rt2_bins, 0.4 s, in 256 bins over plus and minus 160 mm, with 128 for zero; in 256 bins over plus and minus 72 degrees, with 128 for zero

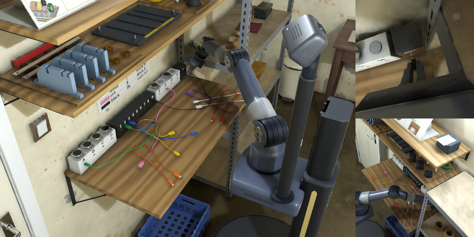R 662 -439 970, 48 0 -88, -2 -100 0, 11. Base. Camera -216 1256 2085, 39 -69 -60, -88 -48 -1

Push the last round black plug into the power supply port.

0 129 128 128 128 128 128 255 128 128 128
